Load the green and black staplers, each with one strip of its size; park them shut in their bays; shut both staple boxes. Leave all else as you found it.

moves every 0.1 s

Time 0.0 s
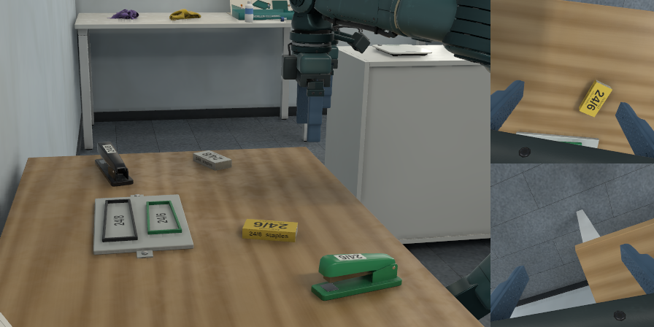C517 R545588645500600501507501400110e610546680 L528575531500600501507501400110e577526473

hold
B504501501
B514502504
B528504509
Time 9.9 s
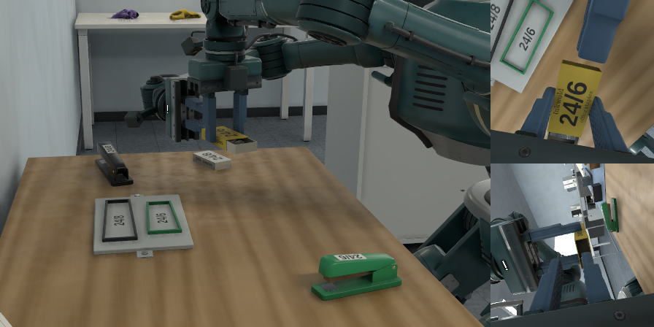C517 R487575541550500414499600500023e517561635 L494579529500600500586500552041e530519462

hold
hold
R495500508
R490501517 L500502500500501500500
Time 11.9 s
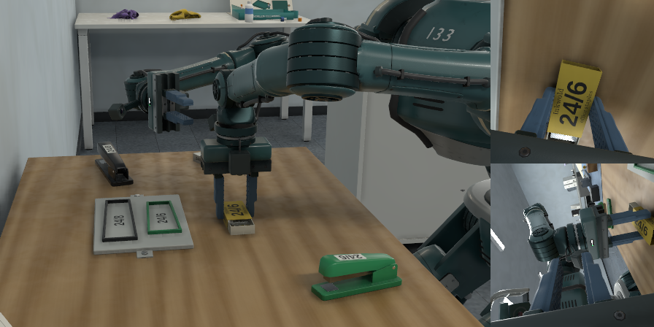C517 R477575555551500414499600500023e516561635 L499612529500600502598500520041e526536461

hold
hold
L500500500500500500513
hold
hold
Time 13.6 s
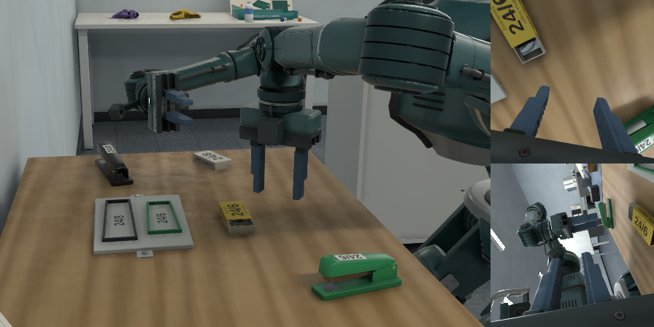C517 R477575555551500414499600500023e516561635 L517592497500600502588501452054e546528427

L531501446499528499500e549508454
L530501447499528499500e552511460
L530501447498528500500e557513464
L528502453499526500500e556514471
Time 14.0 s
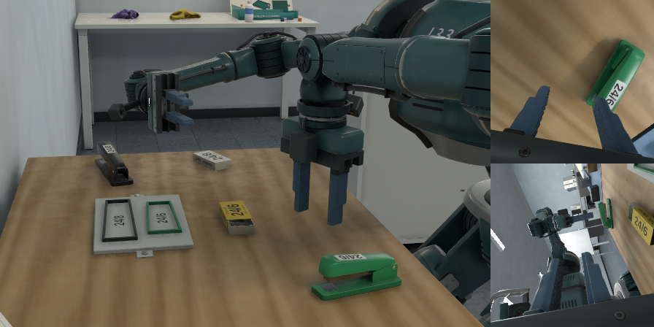C517 R477575555551500414499600500023e516561635 L529592475499600501561501421054e568532410

L522504464499520499500
L513505477499513499500
L506503489499506499500
hold
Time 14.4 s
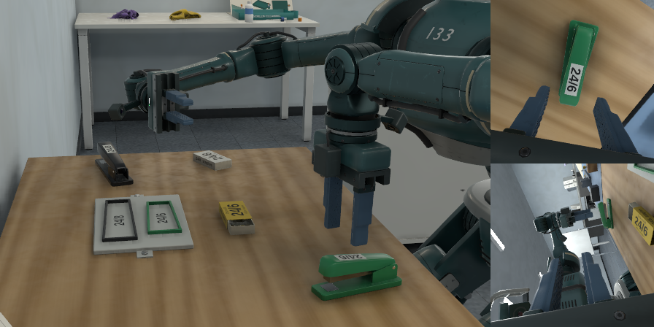C517 R477575555551500414499600500023e516561635 L536594464500600500543500410054e582536404

hold
L495506498
L492513497
L491520497
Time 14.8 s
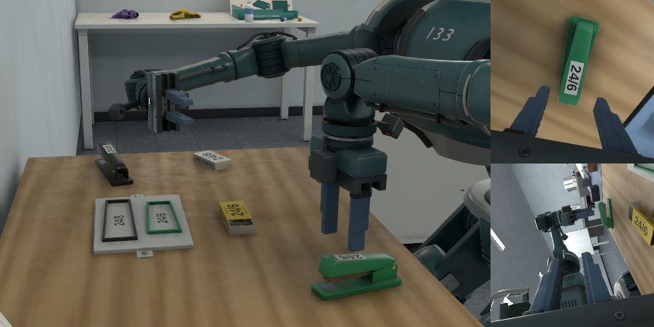C517 R477575555551500414499600500023e516561635 L534596464500600500543500410054e581537404

L492523497
L495521498
L498516499500499501461
L500509500
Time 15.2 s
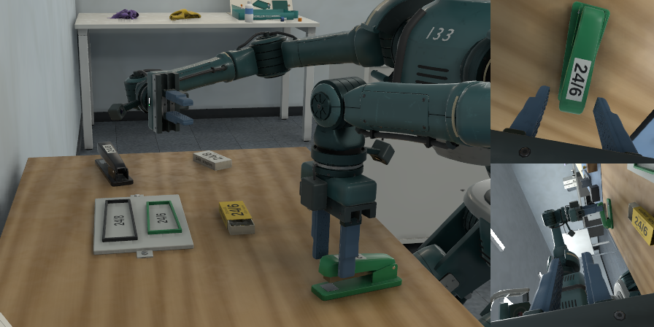C517 R477575555551500414499600500023e516561635 L532605463500600500544500410051e579540405

L500504500
hold
hold
hold
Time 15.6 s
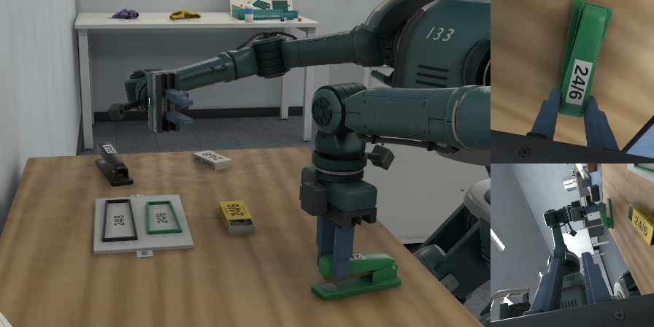C517 R477575555551500414499600500023e516561635 L532606463500600500544500410028e579540404

hold
hold
R504505502497498508530 L499488503500502500500
R507510504495495517500 L498476509500504500500
R511516507493492526500 L493469524500510500500e477482510
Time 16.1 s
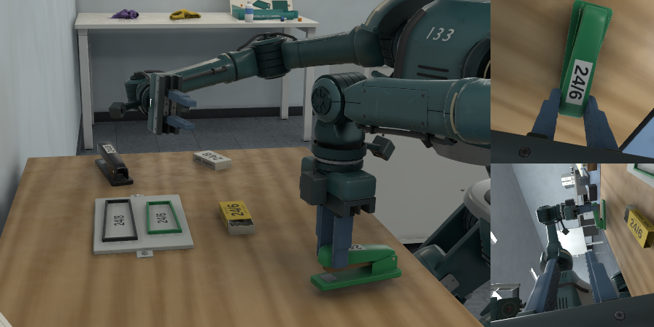C517 R479577556553503415488599496036e516561634 L532601464499600500542500409027e578538405

R512519509492491530500 L489470540500515499500e459476520
R510517508493492526500 L485480552500517499500
R507512506494493519500 L484492559500518500500
R506509504495494515500 L484499560500517500500
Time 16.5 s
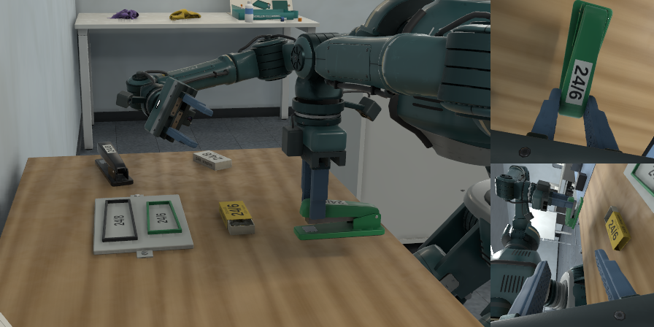C517 R483583559560515421454587482053e517562635 L526592485500600499519499402027e557530417

R507510505495494515500 L484500561501517500500e449493549
R508512506494492518500 L483500562501517500500e455495551
R508513507492490520500 L483500562501518500500e460498554
R507511505493491516500 L483500562501518500500e465502557
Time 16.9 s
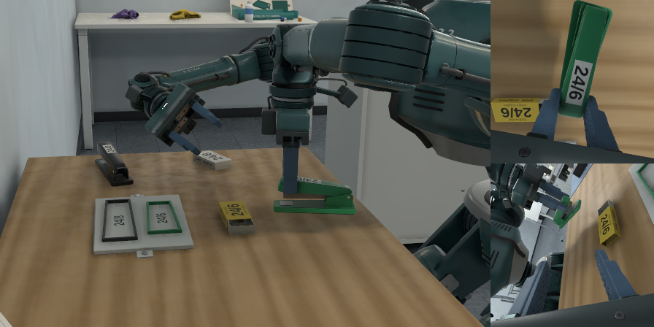C517 R486588562564524427437571469053e517563635 L519593510500600499494499400027e537528438

R505508504495493512500 L483500563501517500500e471502558
R506511505494491514500 L483500562501517500500
R508514506492488519500 L482500562500517500500
R507514505492488518500 L482502561500518501500
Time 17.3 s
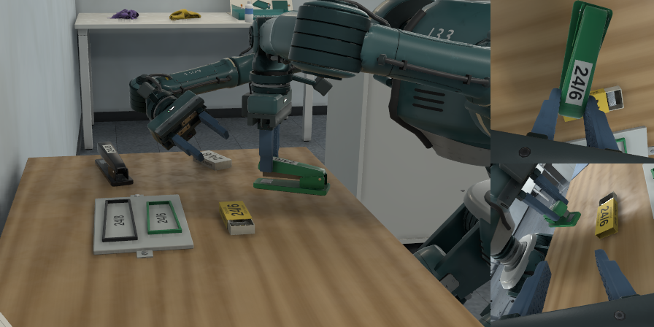C517 R489593564567532433429552453053e518564635 L512593537501600499469500405027e527530464

R505511504494491514500 L483506559501518501500
R504511503494491512500 L486517550501517500500
R504512504493490512500 L489528537500514500500
R505517505490485517500e498501496 L493530521500509501500
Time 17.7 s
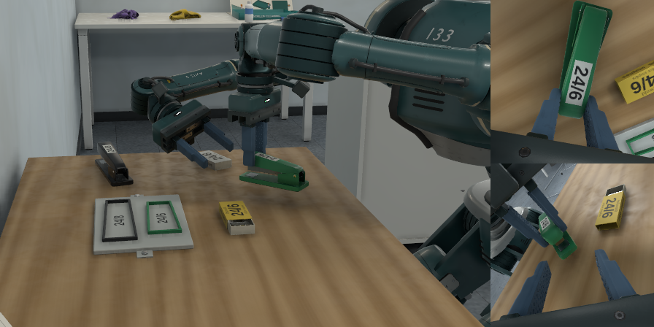C517 R491598566570539440428532438053e518566635 L507599558501600499447500415027e524536485

R507521507488480522500 L496524508501504501500
R507519506488481521500 L498514500
R505515504491486515500
R502508503495492508500
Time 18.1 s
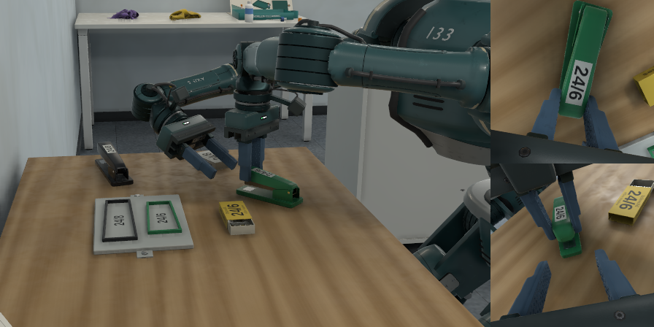C517 R493606568572549450442502419053e517567634 L506606560500600501444500417027e524540487

hold
hold
hold
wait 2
R500500499
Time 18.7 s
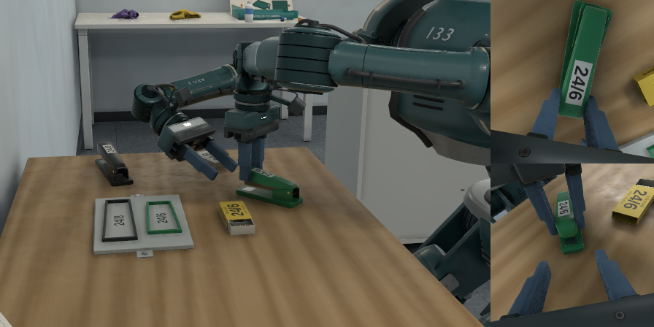C517 R493606568572550452444500417053e517567633 L506606560500600500444500417027e524540487

hold
hold
hold
R506504496
R513508491500501500500
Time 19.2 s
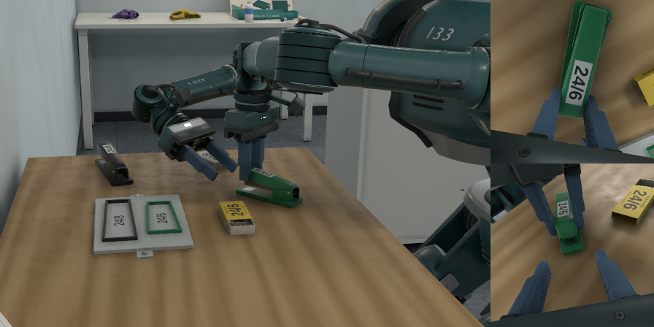C517 R494607567572550452444500417053e517567634 L506606560500600500444500417027e524540487

R518510488
R519509488500501500500
R518507489
R514504491500500500466
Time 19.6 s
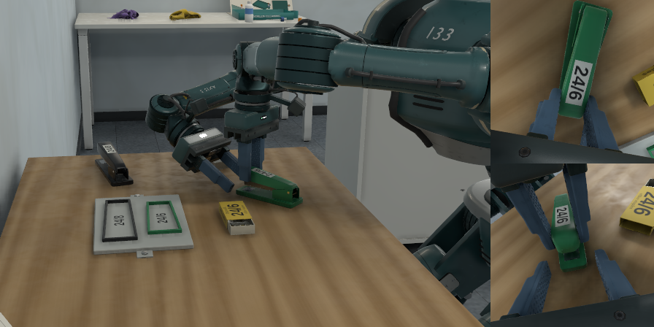C517 R502611563571550451443500418053e520569636 L506606560500600500444500417027e524540487

R508502495
R503501498
hold
hold
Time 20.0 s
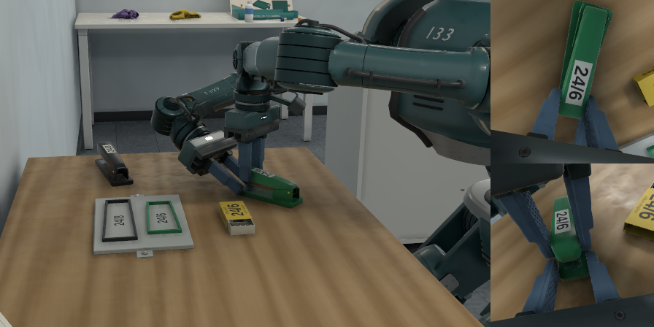C517 R504611561571550451443500418033e520570636 L506606560500600500444500417027e524540487

hold
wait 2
L500497500499500499507
L501494500498500498500
L502490499498500497500
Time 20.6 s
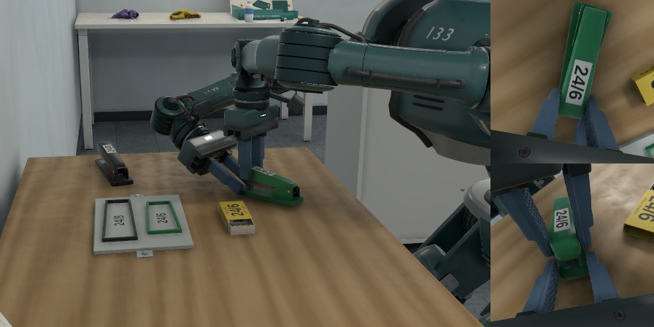C517 R504611561572549451443500418033e520570636 L506604560502600499444500417028e524540488

L504486498498500496500
L507480496496500495500
L510477493495501493500
L514477491494501492500
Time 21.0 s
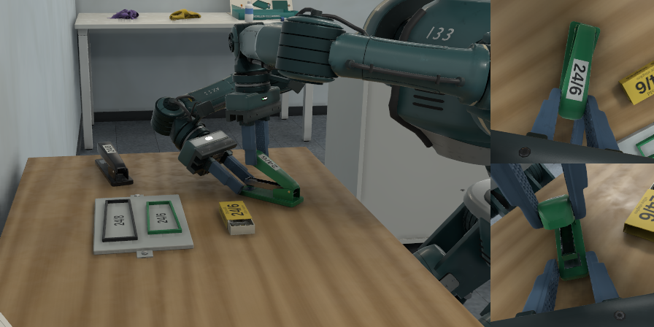C517 R504611561572549451443500418033e521570636 L509596558509599494444500417028e524536489

L517477488494500491500
L521480486493500491500
L523483484493500491500
L525488483493500491500
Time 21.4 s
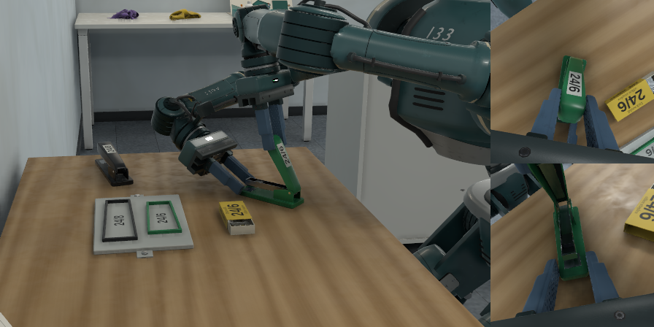C517 R504611561571550451444500417033e520570636 L518588552521597485444500417028e525533487

L526492482494500490500
L527498481494500490500
L527502481493500491500
L526508482493500491500
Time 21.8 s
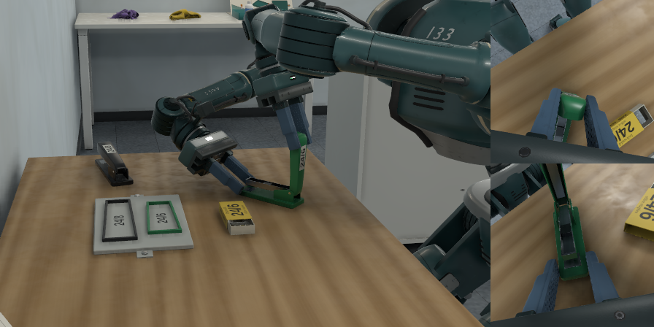C517 R504611561571550451443500418033e520570636 L529586545533592477444500417028e524533483

L525513483494500491500e499507492
L524518484495500491500e498512494
L522522486495500491500e498515493
L519526487495500493500
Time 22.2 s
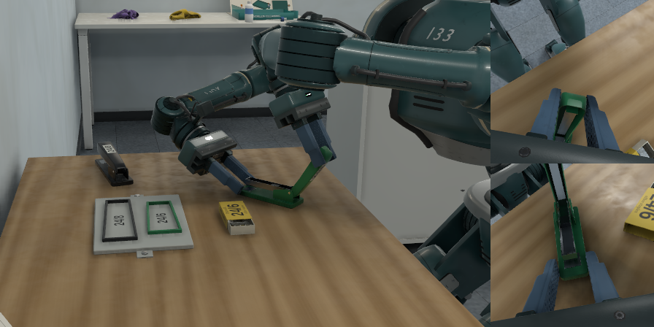C517 R504611561571550451443500418033e520570636 L539593538544585470444500417028e524537480

L515529490498500498500
L511532493508500511500
L506533496517500524500
L502527499519500527500
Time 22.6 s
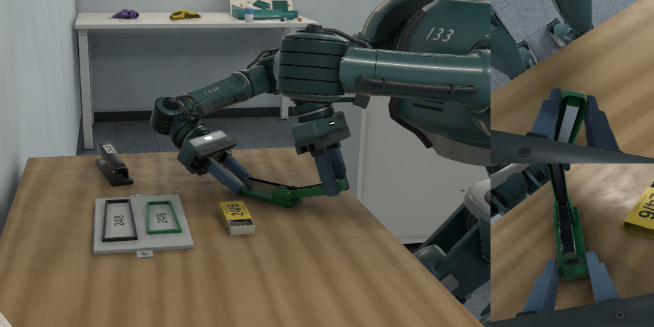C517 R504611561571550451443500418033e520570637 L543605535525595482444499417028e524540472

L500522501516500523500
L499516503512501516500
L498511503509501511500
L498506503505501506500
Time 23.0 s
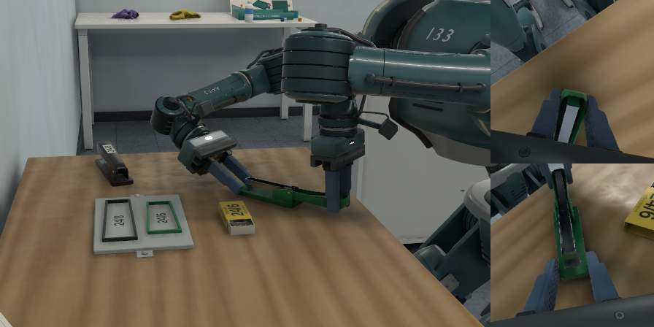C517 R504611561571551451443500418033e520570637 L543611535504600497444500417028e525539465

L499502502
hold
hold
L499501502501500500516
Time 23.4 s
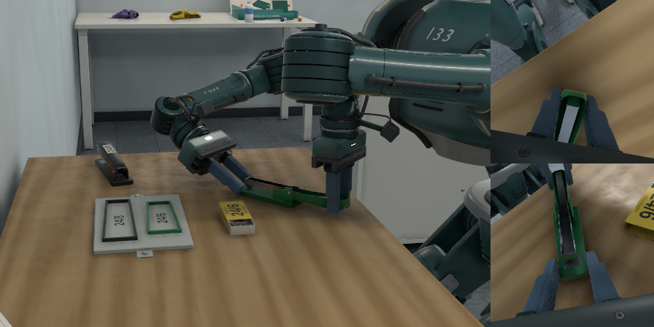C517 R504611561571550451444500417033e520570636 L543611535503600497444500417028e525539465

hold
hold
L499500500
L499494500
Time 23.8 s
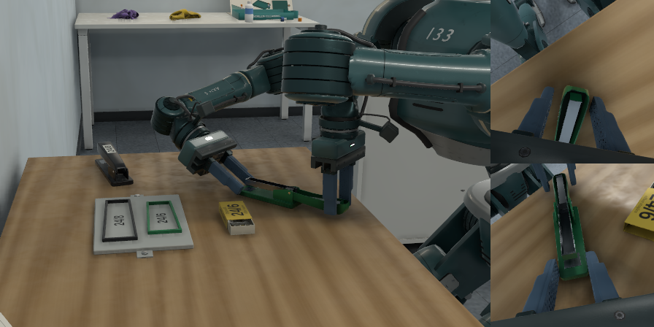C517 R504611561571550451443500418033e520570636 L543611535504600498444500417044e525539465

L499484499
L493474496500496501460
L482468491500488501460
L468473485500480501462
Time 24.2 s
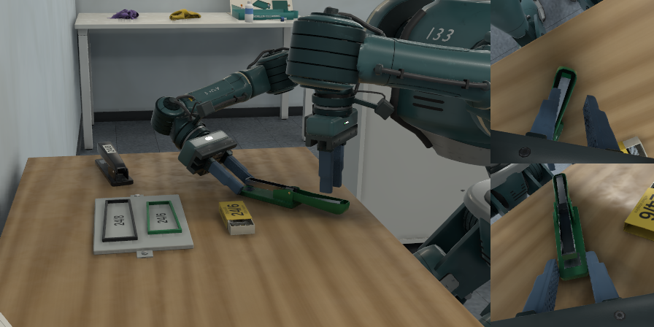C517 R504611561571550451443500418033e520570637 L538600533503600499454500411024e527533461

L456486480500477501500
L448495476500475501500e509496475
L447499475500475501500
L448503475500474501500
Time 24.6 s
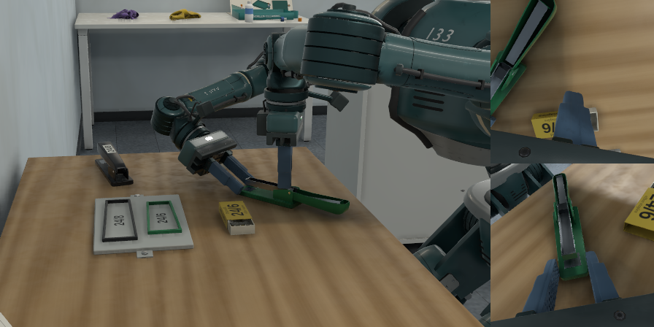C517 R504611561571550451443500418033e520570637 L516598523502600500489500401000e530532450

L450510476500474501500
L460516481500478502500
L475519488500484502500
L488516494500491501500
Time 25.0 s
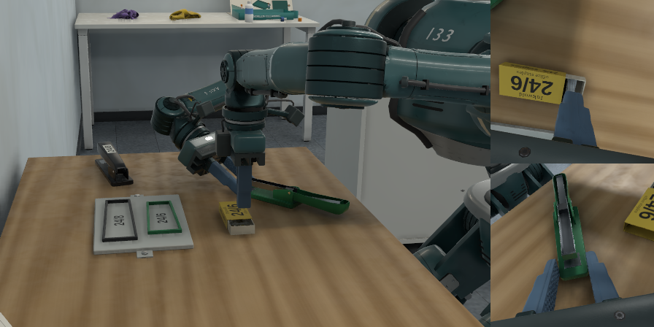C517 R504611561571550451443500418033e520570637 L502604515501600500518500402000e531536447

hold
hold
hold
hold
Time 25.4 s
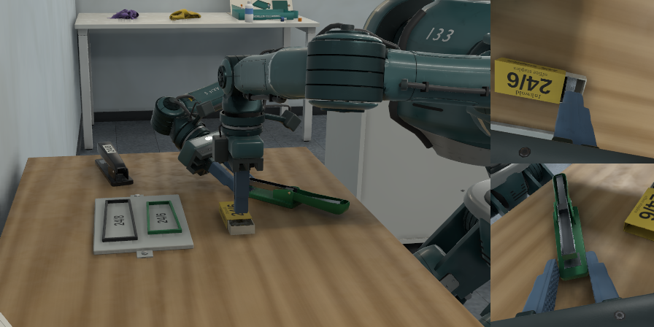C517 R504611561571550451443500418033e520570637 L501605515500600500519500402000e531537447

L501506500500499500500
L501511500
L501514501
L500512501
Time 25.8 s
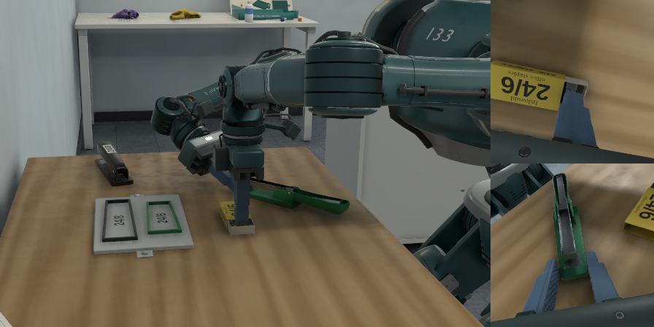C517 R504611561571550451443500418033e520570636 L501610515500600500520500402000e530539447

L500508500
L501503500500500500538
hold
hold
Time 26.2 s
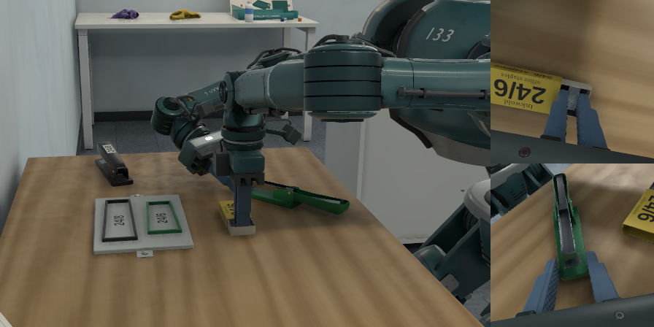C517 R504611561571550451443500418033e520570636 L502611515500600500520500402016e530540447

hold
hold
hold
hold
hold
